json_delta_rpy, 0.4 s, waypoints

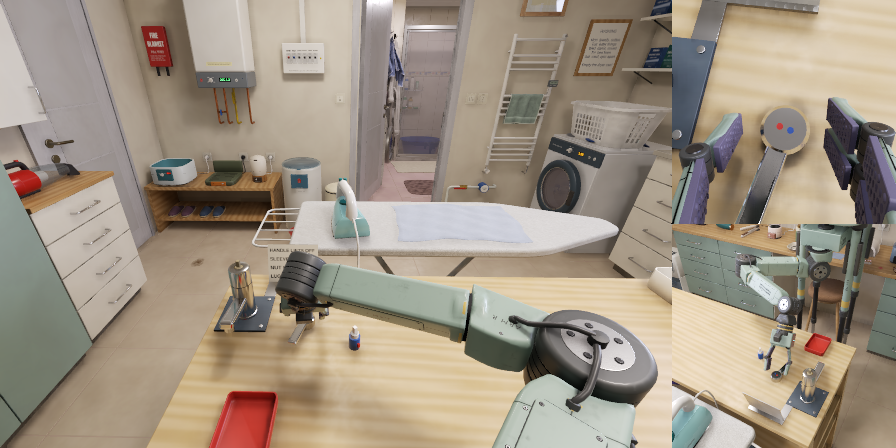R 791 84 50, 59 9 -80, 13 -99 -1, 66. Camera 248 2 548, 89 2 -45, 2 -100 0

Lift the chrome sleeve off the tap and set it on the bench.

{"arm": {"position": {"x": 5.0, "y": 95.4, "z": 124.3}, "rotation": {"roll": 0.1, "pitch": -3.8, "yaw": 0.0}, "grip": 0.58}}
